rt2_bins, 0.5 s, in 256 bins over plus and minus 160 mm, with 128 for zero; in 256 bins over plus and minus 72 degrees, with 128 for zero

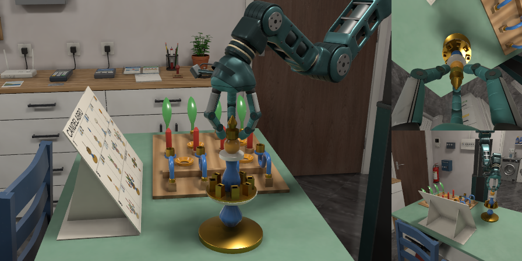R 646 77 258, 0 0 -100, -100 3 0, 32, tips 0 -24 152, 21 12 152, -21 12 153. Base. Camera 1166 828 571, -47 -82 -32, -87 50 -1

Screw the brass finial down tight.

0 128 128 128 128 128 127 217 128 132 129 124 127 128 132 125 128 128 128 128
